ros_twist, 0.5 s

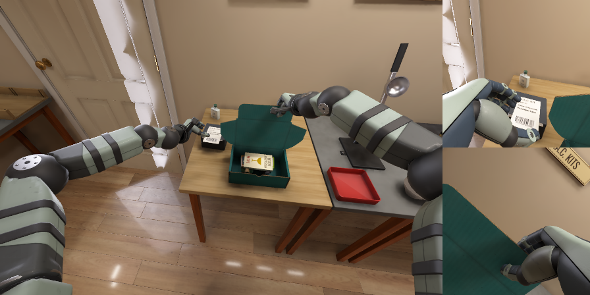R 738 -132 270, 34 18 -92, 94 0 35, 9, tips 13 28 105, 18 49 105, 4 49 105, -10 50 102. L 689 146 195, 42 -68 -59, -85 -52 0, 47, tips 13 -9 105, 17 -69 105, 3 -70 105, -11 -70 102. Base. Head 7 45. Camera 137 10 662, 70 9 -71, 12 -99 0

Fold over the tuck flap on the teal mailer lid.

right_twist: {linear: {x: -0.015, y: 0.000, z: -0.001}, angular: {x: 0.00, y: -0.46, z: 0.00}}
right_gripper: {position: 0.000}
right_thumb: {thumb_x: 0.001, thumb_y: 0.019, thumb_z: -0.007}
right_index: {index_x: -0.001, index_y: -0.011, index_z: -0.003}
right_middle: {middle_x: 0.000, middle_y: -0.007, middle_z: -0.002}
right_ring: {ring_x: 0.000, ring_y: -0.015, ring_z: 0.000}
left_twist: {linear: {x: 0.000, y: 0.000, z: 0.000}, angular: {x: 0.00, y: 0.00, z: 0.00}}
left_gripper: {position: 0.047}
left_thumb: {thumb_x: 0.000, thumb_y: 0.000, thumb_z: 0.000}
left_index: {index_x: 0.000, index_y: 0.000, index_z: 0.000}
left_middle: {middle_x: 0.000, middle_y: 0.000, middle_z: 0.000}
left_ring: {ring_x: 0.000, ring_y: 0.000, ring_z: 0.000}
cmd_vel: {linear: {x: 0.000, y: 0.000}, angular: {z: 0.000}}
head: {pan: 0.00, tilt: 0.00}
